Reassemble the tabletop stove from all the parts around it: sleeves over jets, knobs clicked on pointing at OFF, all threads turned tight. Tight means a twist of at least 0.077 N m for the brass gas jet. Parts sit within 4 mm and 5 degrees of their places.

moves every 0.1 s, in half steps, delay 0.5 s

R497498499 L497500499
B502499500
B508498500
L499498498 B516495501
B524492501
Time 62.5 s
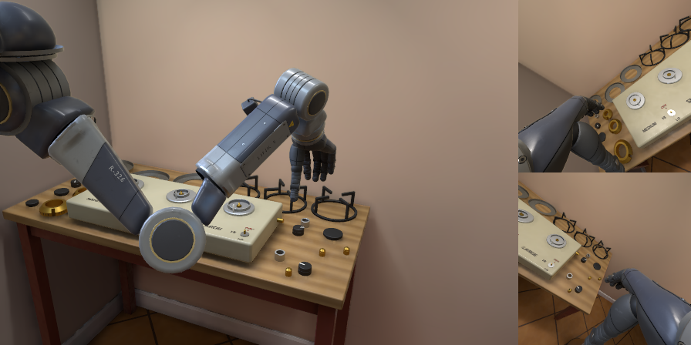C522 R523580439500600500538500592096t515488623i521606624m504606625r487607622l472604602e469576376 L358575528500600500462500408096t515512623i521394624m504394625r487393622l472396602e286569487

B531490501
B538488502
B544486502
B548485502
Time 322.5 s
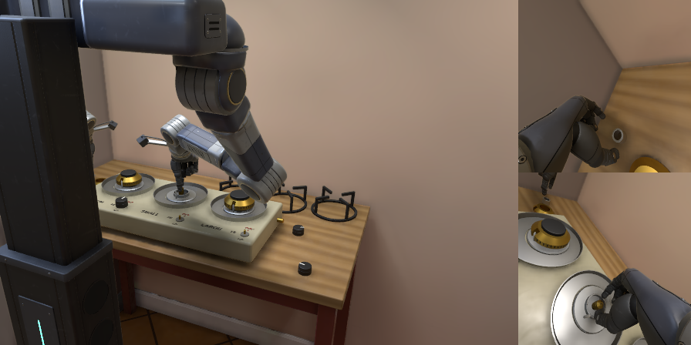C522 R440627541501600499495501600013t515527624i515567626m506543572r490540565l478540558e503589466 L340640611500600500549500413039t515491624i515416626m506456574r490460566l478460559e335566513

R502496499499410503500
R500496500498404501500
R500496500500400500500
R499496498501396502500
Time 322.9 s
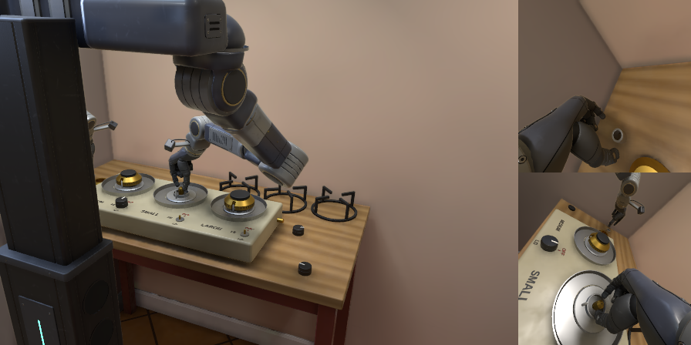C522 R441627541502600500423502564014t515527624i515567626m506543574r490540566l478539559e515580469 L340640611500600500549500413039t515491624i515416626m506456574r490460566l478460559e335566513

R499498496501400502500e414448572
R499508496501426502500
R501514497501454502500
R503510497500478500500
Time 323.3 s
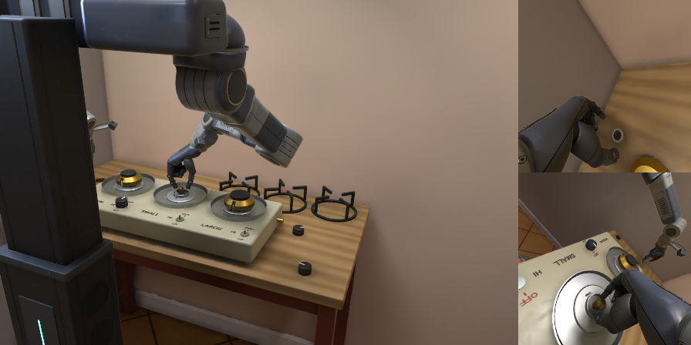C522 R441627541502600500400502501014t515527624i515567626m506543574r490540566l478539559e512572480 L340640611500600500549500413039t515491624i515416626m506456574r490460566l478460559e335566513

hold
R503500497
hold
hold
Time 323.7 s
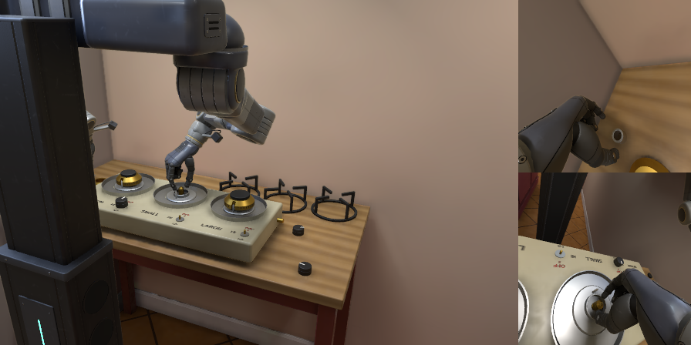C522 R440628541500600500419500442014t515527624i515567626m506543574r490540566l478539559e497563493 L340640611500600500549500413039t515491624i515416626m506456574r490460566l478460559e335566513

Ri500497499
R501498497500504500500t500504500i501493499
R501498497500508500500i501494500
R500498496500510500500t500504500
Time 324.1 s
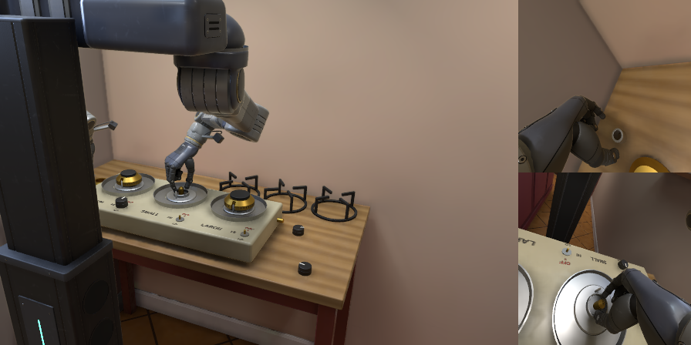C522 R441629541500600500422500437014t515527624i515567626m506543574r490540566l478539559e493562495 L340640611500600500549500413039t515491624i515416626m506456574r490460566l478460559e335566513

R500498496500510500500t500504500i500501500
R501498497500516500500
R501500497500528500500t500504500
R502500495500556500500t500503499i500496499e557526465
R502500495500582500500t501510497i501488497m500500498r500500498l501501498
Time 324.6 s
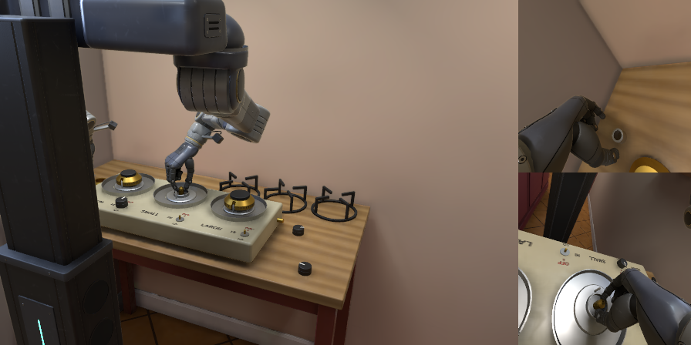C522 R440629541500600500420500439009t515529624i515562625m506544574r490540566l478539559e493562494 L340640611500600500549500413039t515491624i515416626m506456574r490460566l478460559e335566513

R502500495501592502500t502516494i503482494m500500497r500500497
R503498497501592502500t503518494i503482494m500500497l501501497e558534439
R501498497500588500500i503482493m500500497r500500497
R501498497500586500500m500500497r500500497l500500498
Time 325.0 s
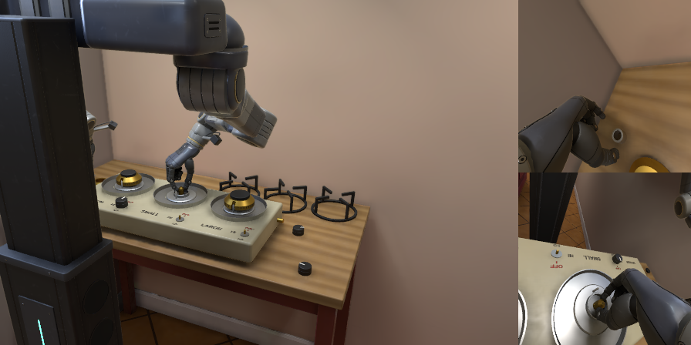C522 R440629541501600500410501455006t515532625i516563625m506544574r490540566l478539559e498564492 L340640611500600500549500413039t515491624i515416626m506456574r490460566l478460559e335566513

R500498496500584500500m500500497l500500498
R500498496500584500500m500500497r500500497l500500498
R500498496500586500500
R500498496500592500500m500500497r500501497l500501498
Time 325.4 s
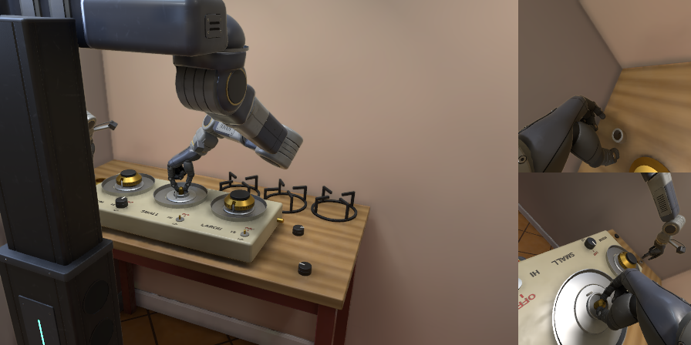C522 R441630541500600500401500513003t514534624i516560625m506544572r490540564l479540557e512573479 L340640611500600500549500413039t515491624i515416626m506456574r490460566l478460559e335566513

R499498496499596498500
R499498498499600498500
R501498497501604497500m500500497r500501498l500501498e425518522
R501498497501606497500
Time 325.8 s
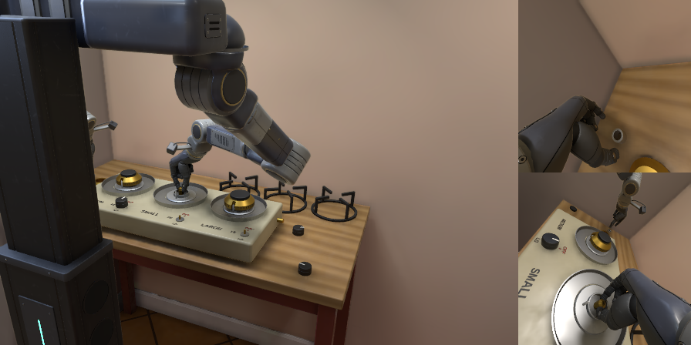C522 R440629541500600500428500569003t514534624i516560625m506544568r490540561l479540555e516579470 L340640611500600500549500413039t515491624i515416626m506456574r490460566l478460559e335566513

R501498497499604498500
R501498497499600498500e418480555
R501498497499596498500m500501499r500501499
R501496497499590498500
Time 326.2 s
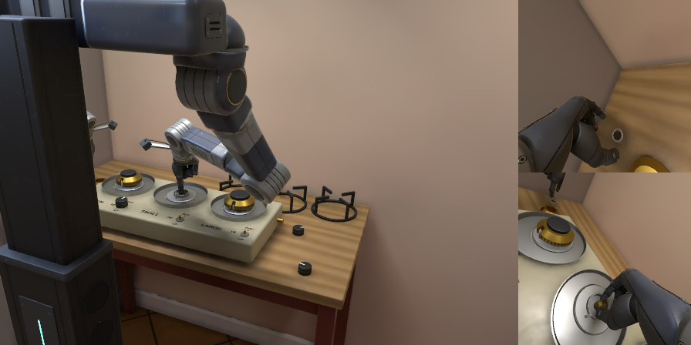C522 R440629541499600499499501600003t514534624i516560625m507544566r490541558l478541553e505588465 L340640611500600500549500413039t515491624i515416626m506456574r490460566l478460559e335566513

R499496496499584498500
R499496498497580499500
R501496497497578499500
R500496496498574501500
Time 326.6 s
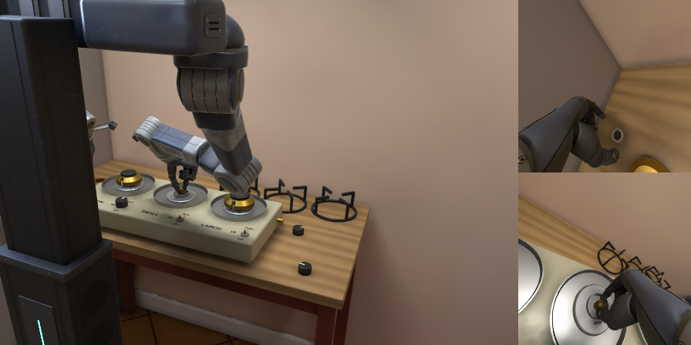C522 R441630541499600500568500573003t514533624i516560625m507544563r490542557l478542551e488588474 L340640611500600500549500413039t515491624i515416626m506456574r490460566l478460559e335566513

R500496496498572501500
R499496496497570499500
R499496496497550499500t506518494i503483494
R499496496498522501500
